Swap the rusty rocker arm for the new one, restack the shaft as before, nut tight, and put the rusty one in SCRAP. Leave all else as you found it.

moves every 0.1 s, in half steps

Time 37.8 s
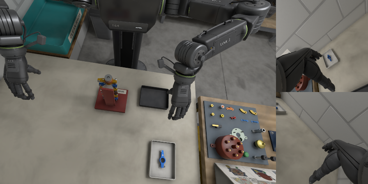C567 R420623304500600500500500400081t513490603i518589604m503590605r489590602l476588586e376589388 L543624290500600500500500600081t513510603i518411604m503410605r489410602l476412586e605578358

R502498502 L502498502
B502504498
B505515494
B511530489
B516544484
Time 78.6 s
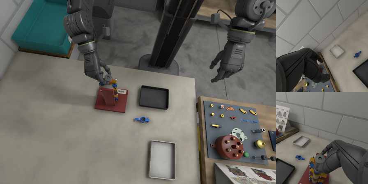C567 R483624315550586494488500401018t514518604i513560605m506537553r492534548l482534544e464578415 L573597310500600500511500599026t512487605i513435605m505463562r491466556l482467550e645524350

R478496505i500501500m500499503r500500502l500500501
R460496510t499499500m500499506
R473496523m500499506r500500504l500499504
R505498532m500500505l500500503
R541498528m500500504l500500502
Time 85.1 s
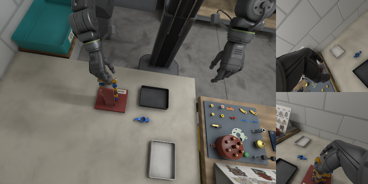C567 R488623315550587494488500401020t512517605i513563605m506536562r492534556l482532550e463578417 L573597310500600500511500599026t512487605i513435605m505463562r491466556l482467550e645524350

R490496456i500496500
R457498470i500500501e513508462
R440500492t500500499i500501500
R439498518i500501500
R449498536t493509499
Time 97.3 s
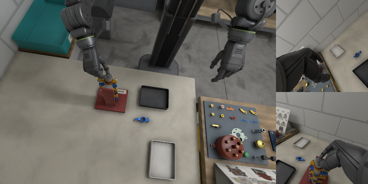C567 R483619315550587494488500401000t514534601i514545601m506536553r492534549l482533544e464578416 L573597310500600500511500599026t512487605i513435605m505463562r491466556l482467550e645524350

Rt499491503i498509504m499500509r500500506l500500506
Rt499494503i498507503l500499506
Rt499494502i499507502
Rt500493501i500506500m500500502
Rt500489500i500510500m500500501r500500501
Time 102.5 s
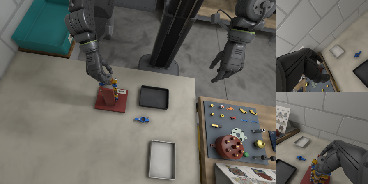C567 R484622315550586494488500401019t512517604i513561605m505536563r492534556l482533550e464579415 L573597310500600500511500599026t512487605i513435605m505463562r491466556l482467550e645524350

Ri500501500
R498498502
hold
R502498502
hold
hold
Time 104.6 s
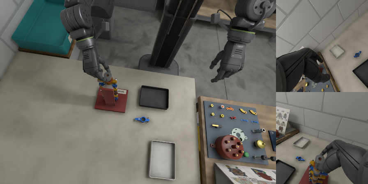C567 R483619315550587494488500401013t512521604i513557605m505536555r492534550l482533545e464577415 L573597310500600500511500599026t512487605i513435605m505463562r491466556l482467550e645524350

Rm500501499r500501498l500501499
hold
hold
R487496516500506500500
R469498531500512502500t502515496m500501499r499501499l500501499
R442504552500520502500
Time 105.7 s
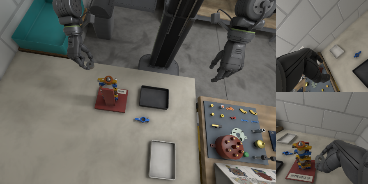C567 R461627331546587482462501407014t513521604i513557605m505538552r491535547l482535543e458566431 L573597310500600500511500599026t512487605i513435605m505463562r491466556l482467550e645524350

R419590569500538502500
R421596567500536502500
R423598567502536502500
R423598567502536504500
R423600567502536504500
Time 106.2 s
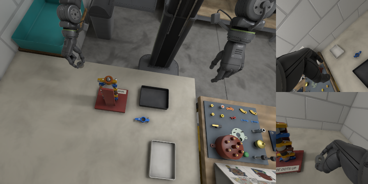C567 R447645342540587472442501418014t513521604i513557605m505538552r491535547l482535543e458566435 L573597310500600500511500599026t512487605i513435605m505463562r491466556l482467550e645524350

R423600567502536502500
R423600567500538502500
R423600567500538502500
R426602563500536502500
R434604558502532502500
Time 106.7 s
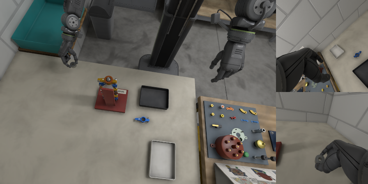C567 R431665354531588463424500435014t513521604i513557605m505538552r491535547l482535543e463581438 L573597310500600500511500599026t512487605i513435605m505463562r491466556l482467550e645524350

R452600544502524502500e555610484
R473588529e557598470
R491570516500508502500
R502550506t501512497i501489497r500501499
R506528502500502500500t500504499i500496499r500501500
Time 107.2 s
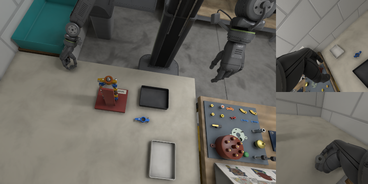C567 R424681360526588461417500444014t513521604i513557605m505538552r491535547l482535543e473599434 L573597310500600500511500599026t512487605i513435605m505463562r491466556l482467550e645524350

R504512500t500499500i500501500r500499500
Rt500499500r500499500
Rt500498500i500502500
Rt500498500i500502500
Rt500494500i500505500m500499501r500500501l500500501
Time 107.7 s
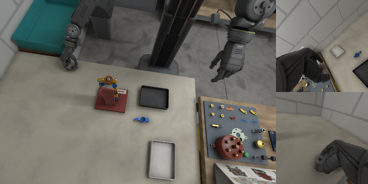C567 R424683360527588461417500444019t513518604i513561605m505538553r491535547l482535543e474601433 L573597310500600500511500599026t512487605i513435605m505463562r491466556l482467550e645524350

Ri500506500m500499505r500499503l501498502
Rl500499504
Rm500500505r500499505l500499503
Rm500500505r500500504
Rl500500501
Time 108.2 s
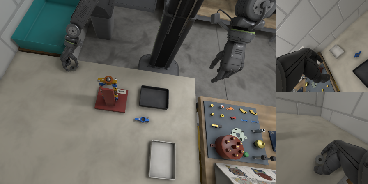C567 R424683360527588461417500444026t512513604i513566605m505537560r492534553l482533547e474601432 L573597310500600500511500599026t512487605i513435605m505463562r491466556l482467550e645524350

Rm500500503r500500503l500500501
Rr500500502
Rl501500501
Rl501500501
Rl500500501
R502486502l500500501
R504468502l500500501
R512444492502498494500
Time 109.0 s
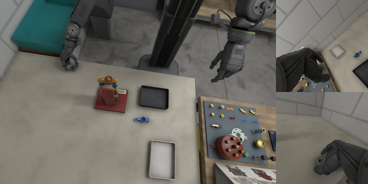C567 R424681360526588461417500444026t513513604i513566605m505537562r492534555l482533549e473600434 L573597310500600500511500599026t512487605i513435605m505463562r491466556l482467550e645524350

R527424479509496482500
R543410468515496475500l500500501
R556400458517494471500
R564396456515494475500
R570392453
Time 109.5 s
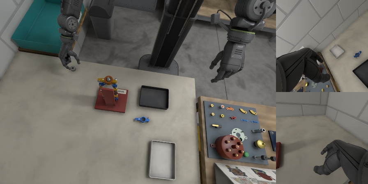C567 R433663352541586469420518442026t513513604i513566605m505537562r492534555l482533550e462578433 L573597310500600500511500599026t512487605i513435605m505463562r491466556l482467550e645524350

R574390451504494492500
R578388449498492498500
R578388447496492502500
R580390445494492506500
R580392443492492508500
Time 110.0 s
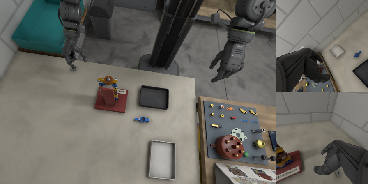C567 R448642342543586471423517439026t513513604i513566605m505537562r492534555l482533550e458563433 L573597310500600500511500599026t512487605i513435605m505463562r491466556l482467550e645524350

R582394443490492510500
R588402441488492510500
R596414438488492512500
R603436434488492512500
R605456434487492514500
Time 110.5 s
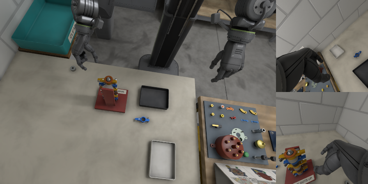C567 R464626330538586467425508434026t513513604i513566605m505537562r492534555l482533550e458562432 L573597310500600500511500599026t512487605i513435605m505463562r491466556l482467550e645524350

R594474441490494512500e512554454
R574486455492496510500
R549492472
R529496485
R516498495498498500500
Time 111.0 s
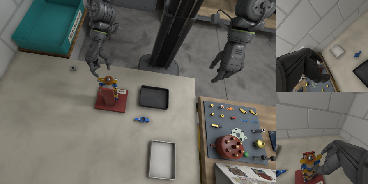C567 R478623321534587464427500432026t513513604i513566605m505537562r492534555l482533550e460570425 L573597310500600500511500599026t512487605i513435605m505463562r491466556l482467550e645524350

hold
hold
hold
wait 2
R512502490
R521506481
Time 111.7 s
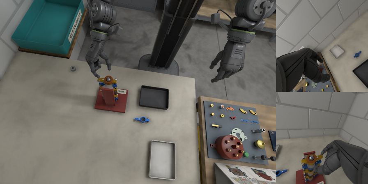C567 R478623321535586464427500431026t513513604i513566605m505537562r492534555l482533550e460571425 L573597310500600500511500599026t512487605i513435605m505463562r491466556l482467550e645524350

R529514471500502502500
R529520469
R523526477
R515526487
R508520496500500500500
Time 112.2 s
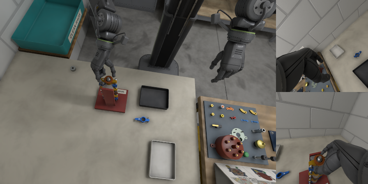C567 R483627315534587463427500432026t513513604i513566605m505537562r492534555l482533550e463578419 L573597310500600500511500599026t512487605i513435605m505463562r491466556l482467550e645524350

R504510502
hold
Rt500503500i500497500
Rt500508500i500492500
Rt500512500i500488500
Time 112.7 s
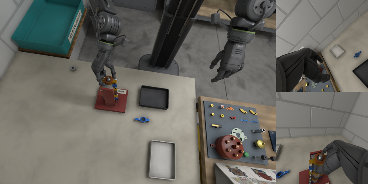C567 R483629315534587464427500432022t513515604i513563605m505537562r492534555l482533550e463579419 L573597310500600500511500599026t512487605i513435605m505463562r491466556l482467550e645524350

Rt500511500i500488500
Rt500502499i500497499
Rt501507498i501493498m500500499r500500498l501500498
Rt501513496i502487496m500500497
Rt501514496i502487496r500500497
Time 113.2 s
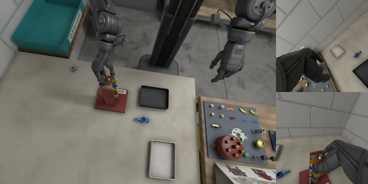C567 R483629315534587464427500432014t513520604i513557605m505537561r492534554l482533549e463579419 L573597310500600500511500599026t512487605i513435605m505463562r491466556l482467550e645524350

R502496502t501515496i502485496m500500497l500500498
R502486502m500500497r500500498
R502474502r500500498l500500498
R502458502m500500497r500500498l501501498
R502448502
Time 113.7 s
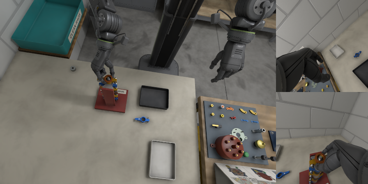C567 R483627315534587464427500432013t512521604i513557605m505537557r492534551l482533546e463577419 L573597310500600500511500599026t512487605i513435605m505463562r491466556l482467550e645524350

R502448502t502515496m500500498r500500498l500500498
R504454502m500500498r500500498l500500498
hold
R504484502
hold
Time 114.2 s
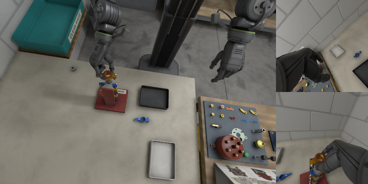C567 R483619315534587463427500432013t512521604i513557605m505537554r492533549l482534544e462575419 L573597310500600500511500599026t512487605i513435605m505463562r491466556l482467550e645524350

R502496502m500501499r500501499l500501499
hold
hold
R491498520500502500500
R476498541500506500500r500501500
R453506568500512500500
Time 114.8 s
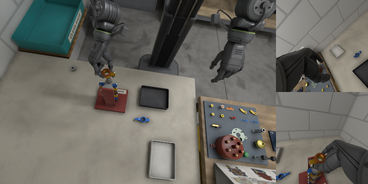C567 R481619318533587463426500433014t512521604i513557605m505538553r492535547l482535543e461573421 L573597310500600500511500599026t512487605i513435605m505463562r491466556l482467550e645524350

R435516586498516500500
R421540587498518500500
R413562577500520500500r499501499
R410584557500520500500
R410600541500520500500
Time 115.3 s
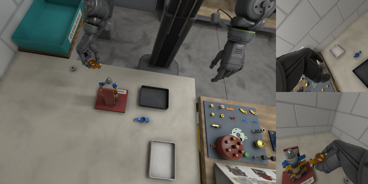C567 R464629332529586458418500443014t512521604i513557605m505538553r491536547l482535543e458563433 L573597310500600500511500599026t512487605i513435605m505463562r491466556l482467550e645524350

R413610529500520500500
R413612525500520500500
R413612523500520500500
R415612523500520500500e519570479
R415614523500522502500
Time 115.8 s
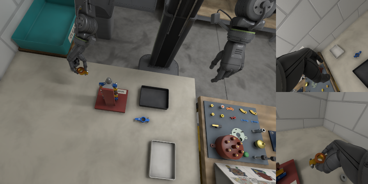C567 R446652337524586455411501454014t512521604i513557605m505538553r491536547l482535543e460572431 L573597310500600500511500599026t512487605i513435605m505463562r491466556l482467550e645524350

R415614521500522502500
R419616519500520502500
R427616517500518500500
R447608514500514502500
R468594509
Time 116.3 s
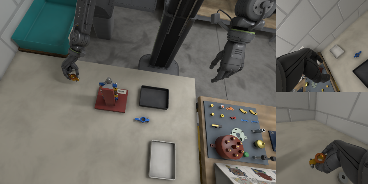C567 R431673340519586452406501465014t512521604i513557605m505538553r491536547l482535543e467590425 L573597310500600500511500599026t512487605i513435605m505463562r491466556l482467550e645524350

R486570505500506502500
R498550502t502511498i501489497
Rt501504499i501496499
R504512500t500499500i500501500
Ri500501500
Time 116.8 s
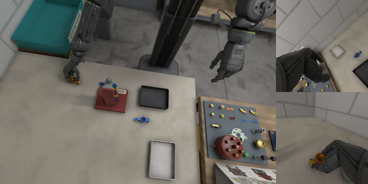C567 R429683340517586452406500467015t513520604i513558605m505538553r491536547l482535543e474598418 L573597310500600500511500599026t512487605i513435605m505463562r491466556l482467550e645524350

Rt500498500i500502500
Rt500498500i500502500
Rt500494500i500506500m500500501r500499501l500500501
Ri500506500m500499504
Rm500500505r500499505l500498504
Rm500500505r500499504l500499503
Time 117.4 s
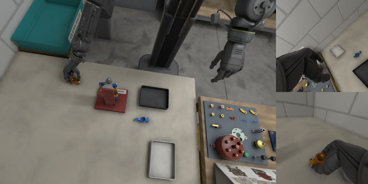C567 R429684340517586452406500467025t512514604i513565606m505537556r491535549l482534544e474599418 L573597310500600500511500599026t512487605i513435605m505463562r491466556l482467550e645524350

Rm500500505l501499505
Rm500499504r500498503l501499503
Rm500499503r500499503
Rr500500502l500500501
Rm500500501r500500501l500500501
Rr500501501
hold
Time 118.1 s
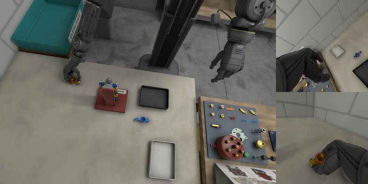C567 R429684340517586452406500467025t512513604i513565605m505537562r491533554l482533550e474599418 L573597310500600500511500599026t512487605i513435605m505463562r491466556l482467550e645524350

R504486502r500501501
R504468502r500500501
R514444503
R532424499e454444544
R554410496500498500500t500499500i500501500e452434548
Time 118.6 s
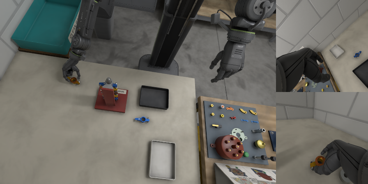C567 R431677340517586452405500467025t512513604i513565605m505537562r492534555l482533550e470594423 L573597310500600500511500599026t512487605i513435605m505463562r491466556l482467550e645524350

R576402491e456432542
R591398487e463432533
R599398486500498500500e469434523
R601396484
R603398484
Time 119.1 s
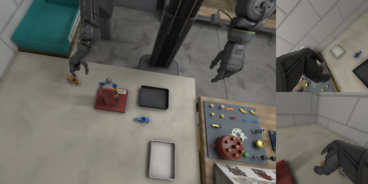C567 R447658337516586452406499467026t512513604i513566605m505537562r492534555l482533550e462580430 L573597310500600500511500599026t512487605i513435605m505463562r491466556l482467550e645524350

R603396486t500499500i500501500
R601396486500496500500
R601396484
R601396484
R597408472502498498500
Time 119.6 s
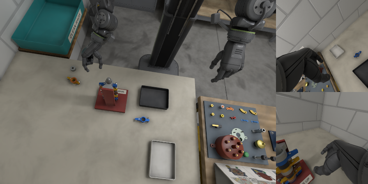C567 R467638334517586452406499466027t512512604i513567605m505537562r492534555l482533550e460573430 L573597310500600500511500599026t512487605i513435605m505463562r491466556l482467550e645524350

R590424453
R574450443
R552472444
R532490459
R517498477
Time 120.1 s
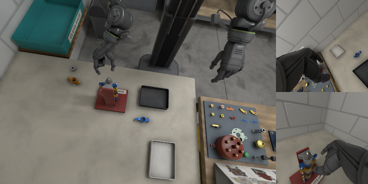C567 R479628325517587453406500465028t512512604i513567605m505537562r492534555l482533550e463581422 L573597310500600500511500599026t512487605i513435605m505463562r491466556l482467550e645524350

R508498490
R504498498
hold
hold
hold
hold
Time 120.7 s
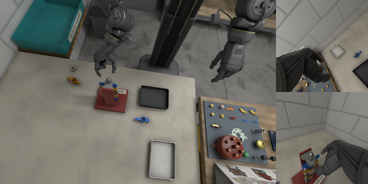C567 R481628323518587453406500465028t512512604i513567605m505537562r492534555l482533550e464582421 L573597310500600500511500599026t512487605i513435605m505463562r491466556l482467550e645524350

R507502486
R511508472
R515514463
R517522461e523528461
R513526470
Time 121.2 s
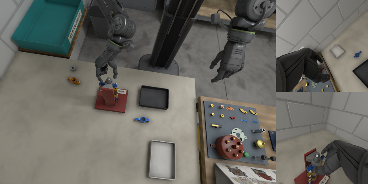C567 R483631317518587453406500465028t512512604i513567605m505537562r492534555l482533550e467586416 L573597310500600500511500599026t512487605i513435605m505463562r491466556l482467550e645524350

R509526484
R504518496
hold
hold
Rt501503500i500497500
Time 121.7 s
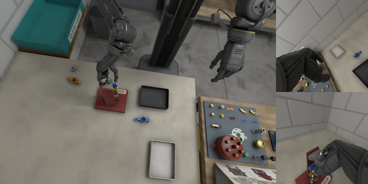C567 R483634315518587453406500465027t512512604i513567605m505537562r492534555l482533550e469588414 L573597310500600500511500599026t512487605i513435605m505463562r491466556l482467550e645524350

Rt501509500i500492500
Rt500512500i500488500
Rt500511500i500489500
Rt500503500i500495499
Rt501509498i502489497m500500498r500500498l500500499
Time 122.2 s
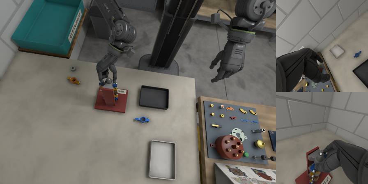C567 R483634315518587453406500465017t513519605i512559606m505537562r492534555l482533550e469588414 L573597310500600500511500599026t512487605i513435605m505463562r491466556l482467550e645524350

Rt502517495i503482494m500500497l501500498
Rt502518494r500500497
R502496502t501521494i502480494m500500497l501501498
R502484502r500500498l501500498
R502466500t502520494m500500497r500500498
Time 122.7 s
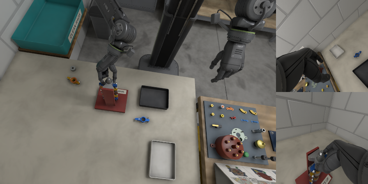C567 R483633315518587453406500465015t512520604i512558605m505537558r492534552l483533547e469588414 L573597310500600500511500599026t512487605i513435605m505463562r491466556l482467550e645524350

R502440502r500500498l500500498
R502422502
R502424502m500500498r500500498l500500498
R502434502
R504458502
